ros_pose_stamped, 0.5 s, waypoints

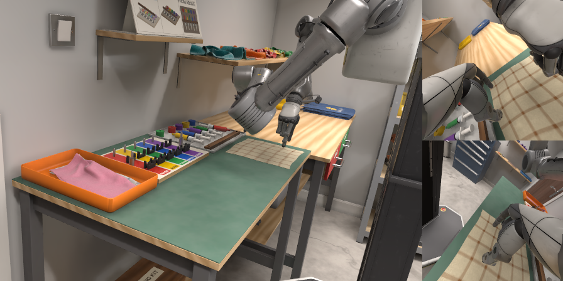R 297 -145 65, 0 1 -100, 0 100 1, 49, tips 11 6 134, 16 96 135, 7 48 80, -11 43 72. L 455 -147 87, 0 0 -100, 0 100 0, 39, tips 12 -13 134, 16 -89 136, 7 -47 80, -11 -43 72. Base. Camera 6 1169 434, 40 -87 -29, -89 -45 11
right_pose: {position: {x: 0.2972, y: -0.1450, z: 0.0652}, orientation: {x: 0.000, y: -1.000, z: -0.003, w: 0.002}}
right_gripper: {position: 0.0490}
right_thumb: {thumb_x: 0.0113, thumb_y: 0.0063, thumb_z: 0.1342}
right_index: {index_x: 0.0163, index_y: 0.0955, index_z: 0.1354}
right_middle: {middle_x: 0.0069, middle_y: 0.0475, middle_z: 0.0804}
right_ring: {ring_x: -0.0107, ring_y: 0.0433, ring_z: 0.0716}
left_pose: {position: {x: 0.4547, y: -0.1470, z: 0.0867}, orientation: {x: 0.000, y: -1.000, z: -0.001, w: 0.000}}
left_gripper: {position: 0.0389}
left_thumb: {thumb_x: 0.0124, thumb_y: -0.0127, thumb_z: 0.1341}
left_index: {index_x: 0.0163, index_y: -0.0886, index_z: 0.1356}
left_middle: {middle_x: 0.0067, middle_y: -0.0470, middle_z: 0.0799}
left_ring: {ring_x: -0.0106, ring_y: -0.0435, ring_z: 0.0717}
base: {forward: 0.0000, left: 0.0000, turn_left: 0.000}

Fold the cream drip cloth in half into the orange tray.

right_pose: {position: {x: 0.2992, y: -0.1403, z: 0.0263}, orientation: {x: -0.001, y: -1.000, z: -0.002, w: 0.001}}
right_gripper: {position: 0.0471}
right_thumb: {thumb_x: 0.0113, thumb_y: 0.0074, thumb_z: 0.1342}
right_index: {index_x: 0.0163, index_y: 0.0945, index_z: 0.1354}
right_middle: {middle_x: 0.0069, middle_y: 0.0473, middle_z: 0.0797}
right_ring: {ring_x: -0.0107, ring_y: 0.0438, ring_z: 0.0716}
left_pose: {position: {x: 0.4551, y: -0.1467, z: 0.0763}, orientation: {x: 0.000, y: -1.000, z: -0.001, w: 0.000}}
left_gripper: {position: 0.0387}
left_thumb: {thumb_x: 0.0124, thumb_y: -0.0130, thumb_z: 0.1341}
left_index: {index_x: 0.0163, index_y: -0.0888, index_z: 0.1356}
left_middle: {middle_x: 0.0067, middle_y: -0.0470, middle_z: 0.0798}
left_ring: {ring_x: -0.0111, ring_y: -0.0435, ring_z: 0.0716}
base: {forward: 0.0000, left: -0.0003, turn_left: 0.000}
